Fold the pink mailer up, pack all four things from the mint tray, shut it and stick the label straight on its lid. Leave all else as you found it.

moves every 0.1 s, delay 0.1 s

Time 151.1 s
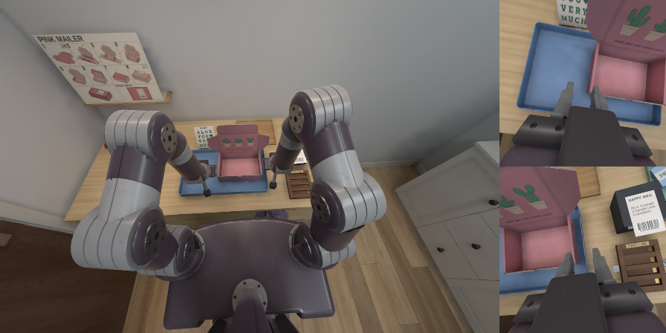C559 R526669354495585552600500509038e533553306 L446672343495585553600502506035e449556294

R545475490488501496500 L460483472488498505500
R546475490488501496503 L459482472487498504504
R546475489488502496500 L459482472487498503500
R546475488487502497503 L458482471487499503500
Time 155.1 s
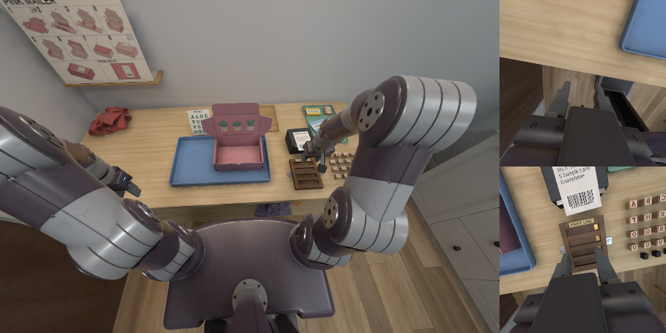C559 R561649346505598521600493506047e549540289 L389647304499600501600501507047e428541273

hold
hold
hold
B500495500
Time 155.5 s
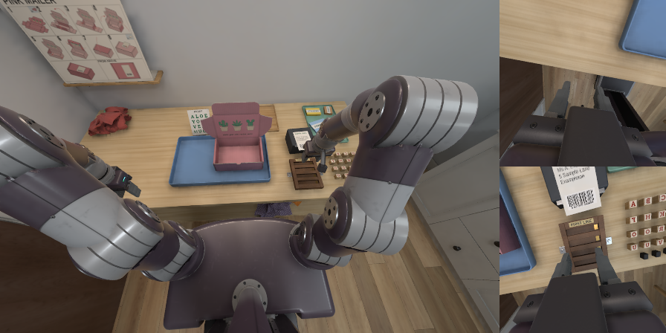C559 R561650346505598521600494506047e549541289 L389647304499600501600501507047e428541273

B500484500
B501471500
R505501500 B501458499
B501448499
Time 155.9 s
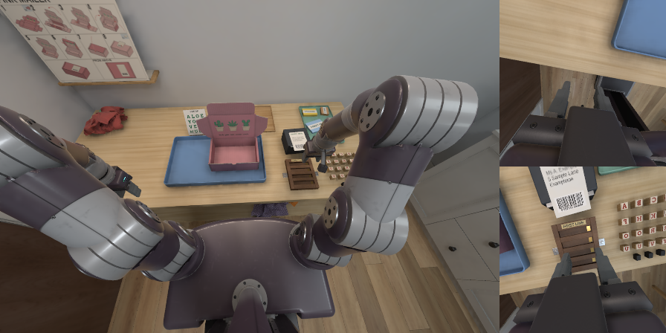C559 R562650346505598521600493506047e551541290 L390647304499600501600500507047e430541273

B501441499
B501438499
B501439500
B501444500
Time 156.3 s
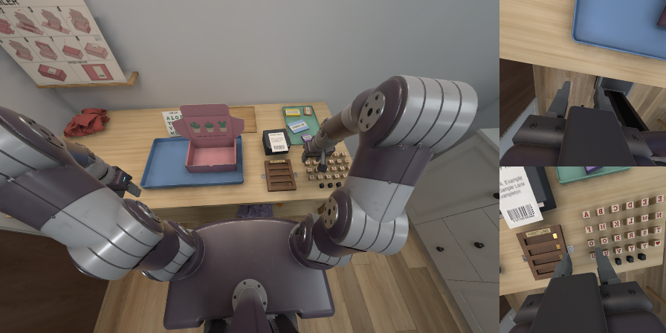C559 R561650346505598521600494506047e548541289 L389647304499600501600501507047e428541273

B501451499
B501462499
B501475500
B501489500
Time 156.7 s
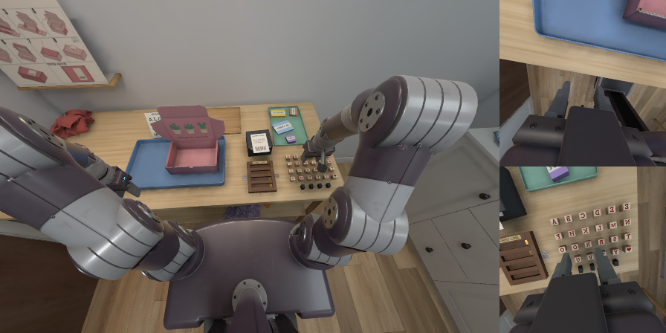C559 R560650346504598521600494506047e547540289 L388647304499600501600501507047e426541273

hold
hold
hold
hold
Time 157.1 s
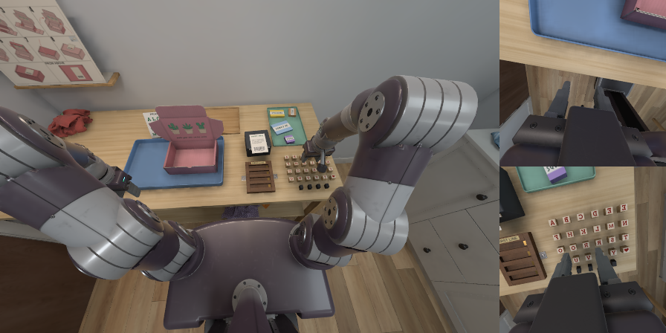C559 R561650346505598521600493506047e550541290 L389647304499600501600501507047e429541273

hold
hold
hold
R493502527503502501509
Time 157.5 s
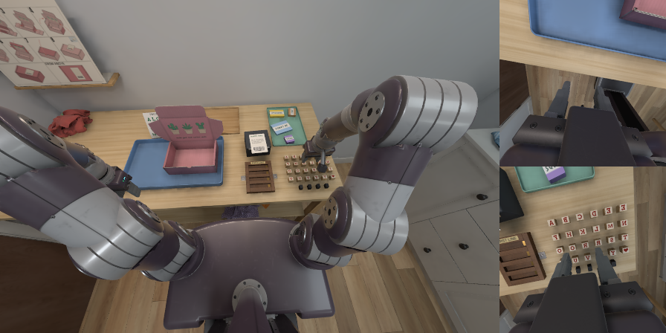C559 R561650346505598521600494506047e549541289 L389647304499600501600501507047e428541273

R487504555506504501518
R484506566508505502500
R484505566509505502509
R484505566509505502500
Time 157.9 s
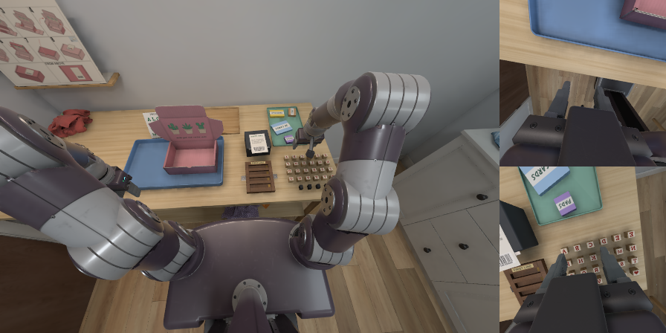C559 R555652371505595530600495499074e548548305 L389647304499600501600501507047e428541273

R483505565509504503506
R484509562508504503500
R485513558507505502500
R486519551506505501500
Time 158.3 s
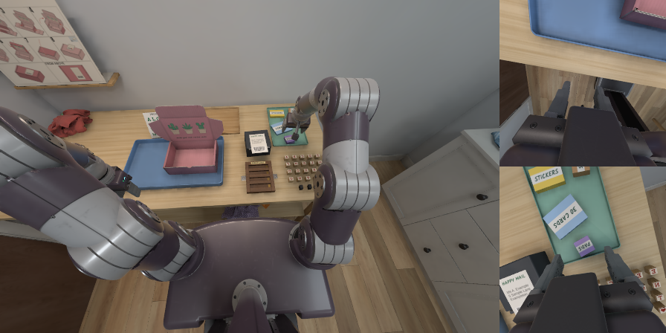C559 R548657398504592538600499491080e545561321 L389647304499600501600501507047e428541273

R487522545505505500500
R488524541504505500500
R490524537504504500503
R494515522503502500500
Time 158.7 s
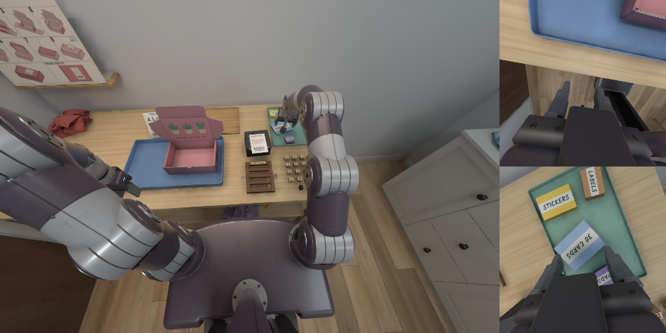C559 R543667416507591542599500484083e541578333 L389647304499600501600501507047e428541273

R498505507
hold
hold
hold
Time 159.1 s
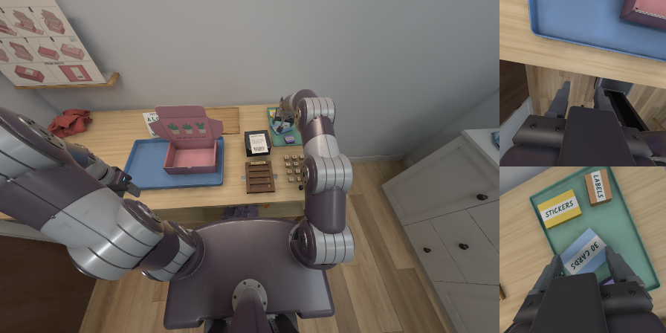C559 R542668418507590543599500484083e540580334 L389647304499600501600501507047e428541273

hold
hold
hold
R501498500
hold
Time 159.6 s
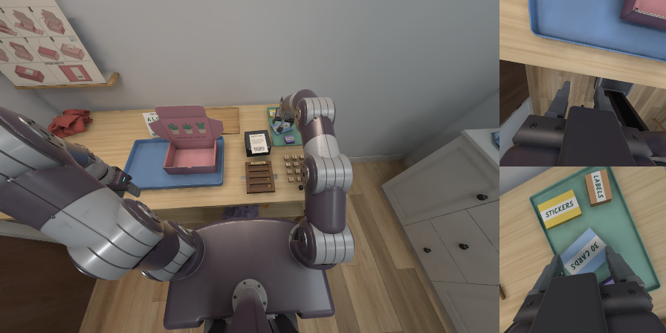C559 R542669418507590543599500484083e540580334 L389647304499600501600501507047e428541273

hold
hold
R503506505500502500500
R505512509500504500500
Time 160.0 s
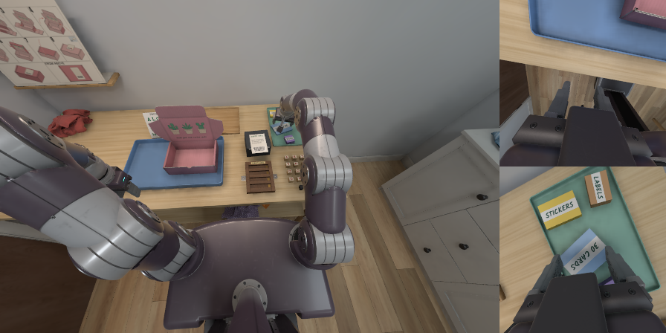C559 R543669420508590543598500483083e541582335 L389647304499600501600501507047e428541273

R504512507
R502508503
R501503500
hold
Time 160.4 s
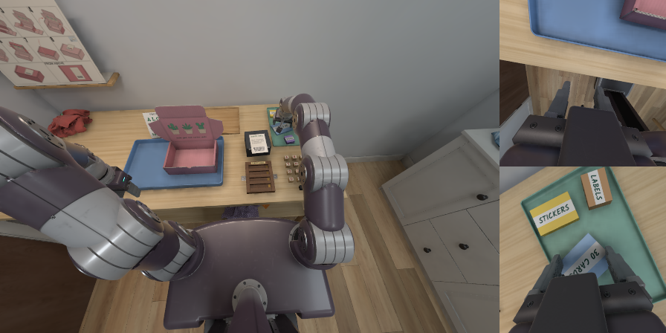C559 R544673422509590543598500480083e541586337 L389647303499600501600501507047e428541273

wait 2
R500501499
hold
R500502499
hold
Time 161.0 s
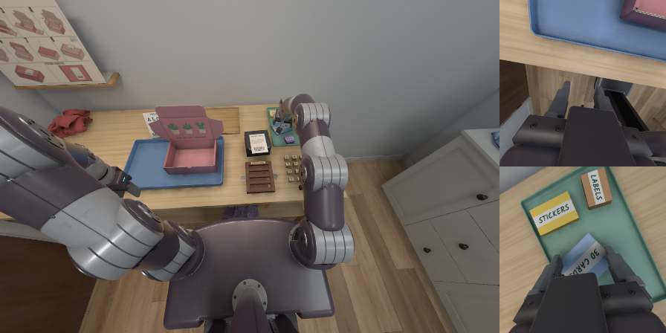C559 R544673422509590543598499480083e541586337 L389647304499600501600501507047e428541273

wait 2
R500503499
R501503499500499500500
R501503500500496500500
R502503500500492500500
R504504500500489500500
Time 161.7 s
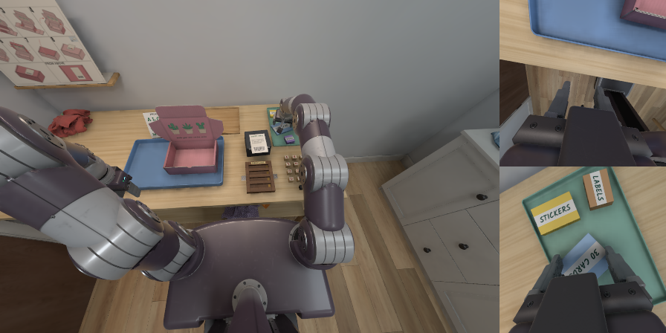C559 R544673422507590544599499486083e542586337 L389647304499600501600501507047e428541273

R505504500500488500500
R505503500499487500500
R505504501499486500500
R505504501500486500500
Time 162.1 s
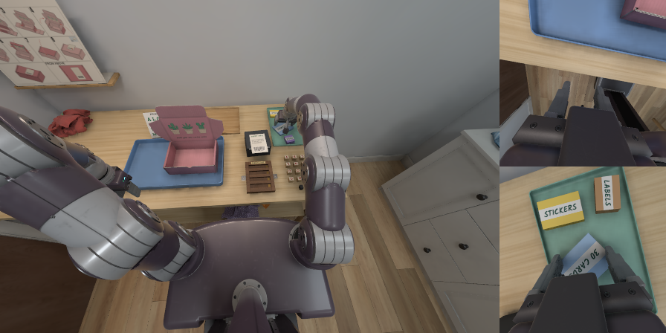C559 R545673423498590544600499505083e545587338 L389647304499600501600501507047e428541273

R505503500500486500500
R505504500500486500500
R505503500500486500500
R505503500500486500500
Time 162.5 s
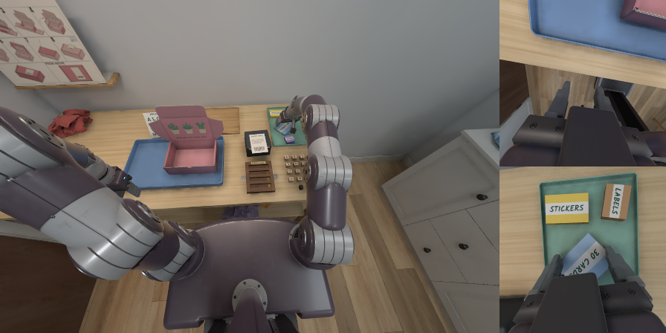C559 R547674424489590543597499525083e549589338 L389647304499600501600501507047e428541273

R505504500500485500500
R505504500500486500500
R503503499499486500500
R501503499499486499500
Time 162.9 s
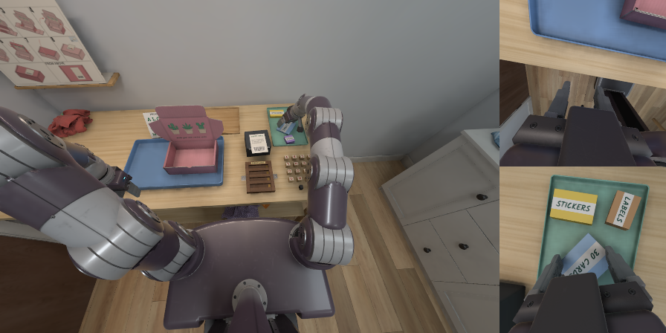C559 R548674424481590540590500545083e552592339 L389647304499600501600501507047e428541273

R500504499500486500500
R499504498500487500500
R499504497500488500500
R500503498500490500500
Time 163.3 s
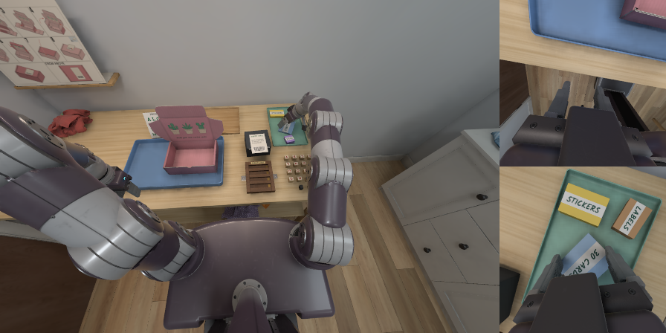C559 R548674424474590535580500561083e554596340 L389647304499600501600501507047e428541273

R500503498500494500500
hold
hold
R501492497498507499500
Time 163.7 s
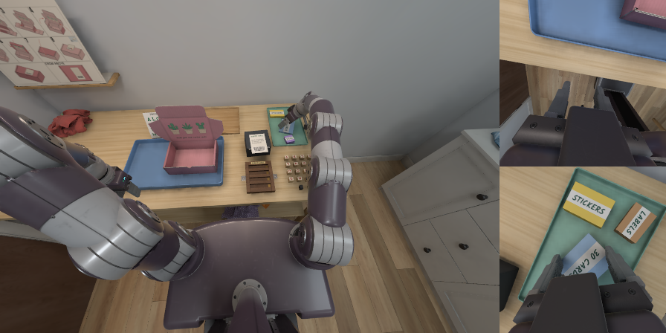C559 R548674424472590534576500564083e555597340 L389647304499600501600501507047e428541273

R501486495497515499505
R502487494497525499500
R502494492496533499503
R502497492497537499500
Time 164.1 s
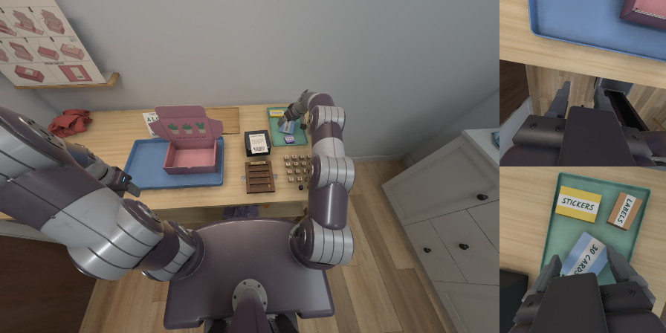C559 R548670421486592537594501534091e551587337 L389647304499600501600501507047e428541273

R503498492498538499503
R503498492500538499500
R502498493502535499500
R501498495502522499500
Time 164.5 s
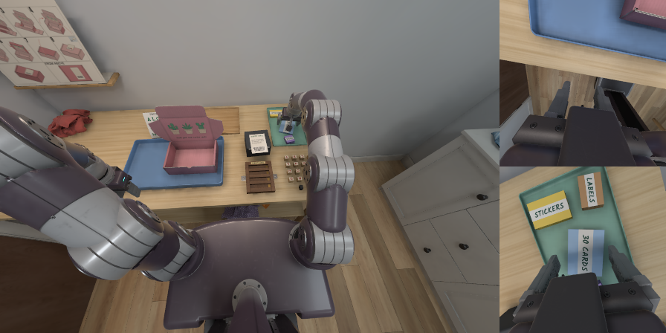C559 R549669418508592539598500480094e544582335 L389647304499600501600501507047e428541273

hold
hold
hold
hold
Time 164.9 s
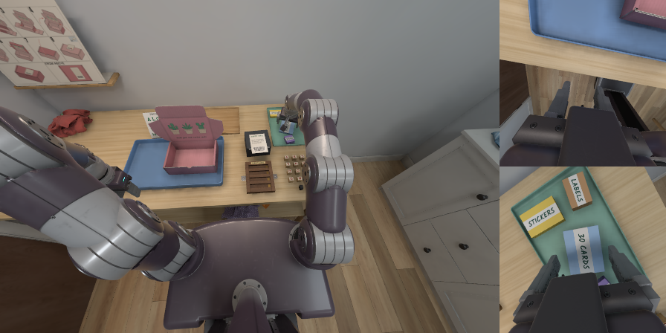C559 R549669418511591539596500473094e543582335 L389647304499600501600501507047e428541273

R503507502500501500500
R505515504
R504517504
R502514503
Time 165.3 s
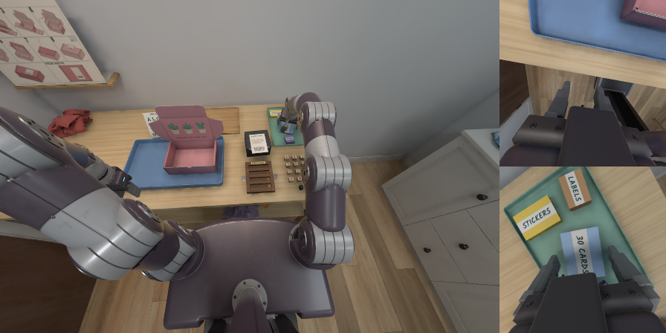C559 R551674419511591539596500473094e544586337 L389647304499600501600501507047e428541273

R501508501
hold
R500500499501500500497
hold
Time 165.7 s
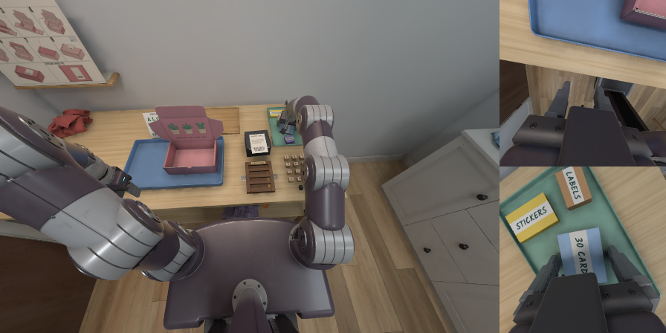C559 R551676420512591539596500473092e544588338 L389647304499600501600501507047e428541273

R500500499500500501497
hold
R501500499500500500497
hold
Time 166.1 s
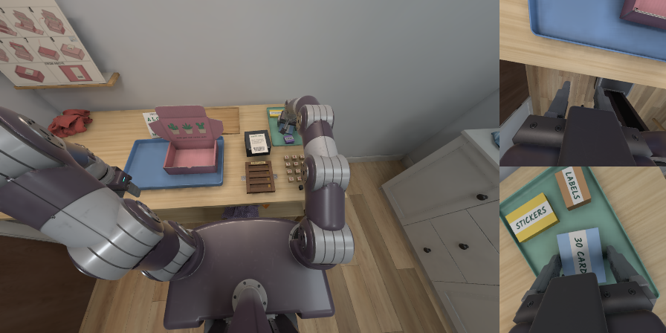C559 R551676420511591539596500473086e544588338 L389647304499600501600501507047e428541273

R500500499500500500497
hold
R500500499500500501497
hold
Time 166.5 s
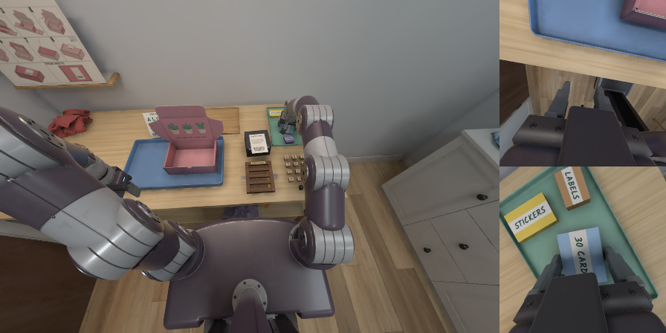C559 R551676420511591539596500473080e544588338 L389647304499600501600501507047e428541273

R501500499500500500497
hold
R500500499500500501497
hold
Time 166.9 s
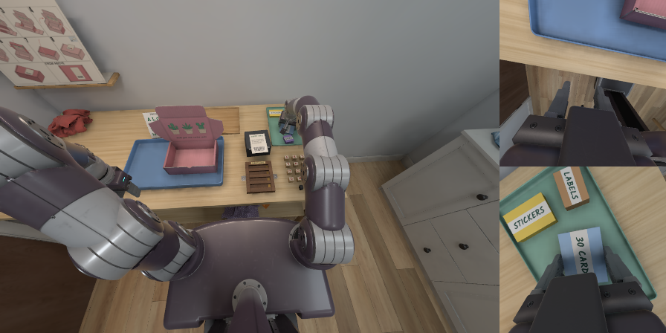C559 R551676420511591539596500473077e544588338 L389647304499600501600501507047e428541273

hold
hold
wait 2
R499479496
R497459492
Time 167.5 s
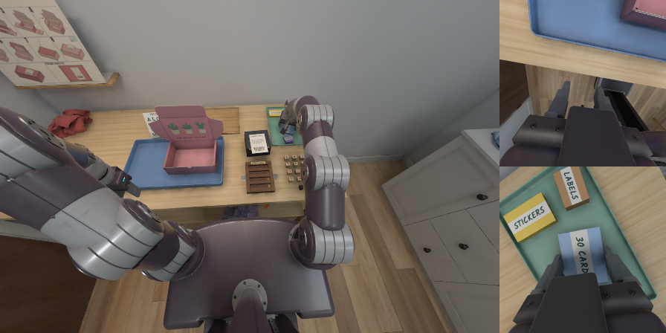C559 R551674419511591539596500473077e544586336 L389647303499600501600501507047e428541272

R491450485
R483453478500498500500
R471460469500496500500
R461469460500495500500
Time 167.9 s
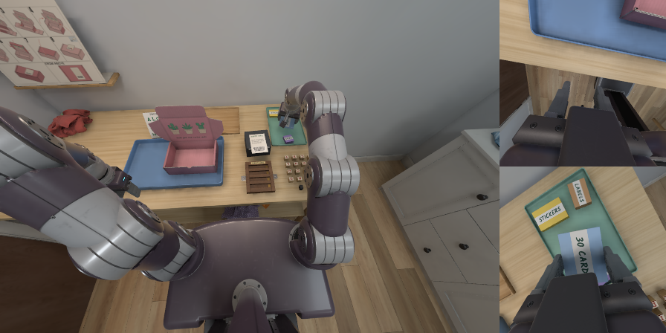C559 R543655410510591540597500475077e540568327 L389647304499600501600501507047e428541273

R454479456499495500500
R451485455499496500500
R449491456499496500500
R448495457499496500500
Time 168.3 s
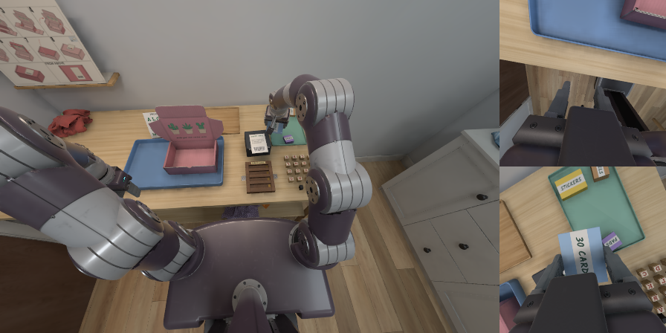C559 R523648392508591541598500482077e532555313 L389647304499600501600501507047e428541273

R447498457499496500500
R446500458499496501500
R444502460499496501500
R443504463499495501500
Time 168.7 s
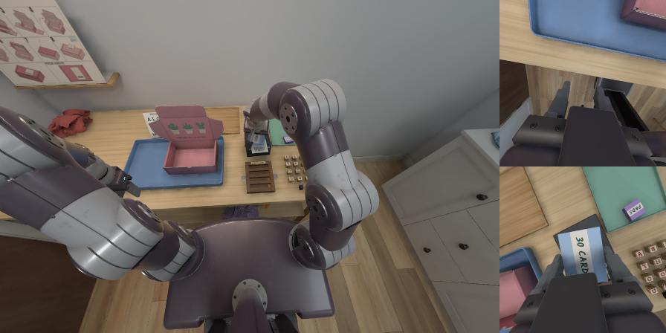C559 R500649374506591541599499487077e522552304 L389647304499600501600501507047e428541273

R441506467500494501500
R439508473500493501500
R437507481499493501500
R436505489499494501500
